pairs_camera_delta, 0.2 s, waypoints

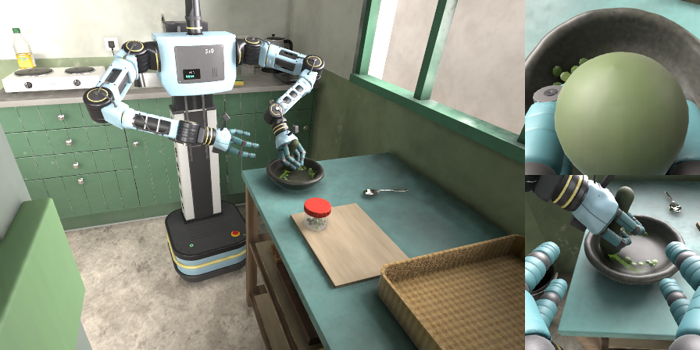R -48 -109 1143, 89 14 44, 33 48 -82, 88, tips 19 -52 132, 19 52 131, -19 53 131, -19 -52 131. L 130 -37 1205, 39 90 -17, -82 26 -50, 0, tips 19 8 130, 19 -4 131, -19 -8 129, -19 5 129. Base. Camera 633, 2 -87 -50

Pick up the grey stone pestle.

R: position x=+0 y=+0 z=+0 thumb thumb_x=+0 thumb_y=+1 thumb_z=+0 index index_x=+0 index_y=+0 index_z=+0 middle middle_x=+0 middle_y=+0 middle_z=+0 ring ring_x=+0 ring_y=+0 ring_z=+0 | L: position x=+2 y=+7 z=+3 rotation rx=+7.9 ry=-5.1 rz=+3.4 thumb thumb_x=+0 thumb_y=-6 thumb_z=-3 index index_x=+0 index_y=+9 index_z=-4 middle middle_x=+0 middle_y=+4 middle_z=-1 ring ring_x=+0 ring_y=-3 ring_z=-1 | base forward=+0 left=+0 turn_left=+0.0
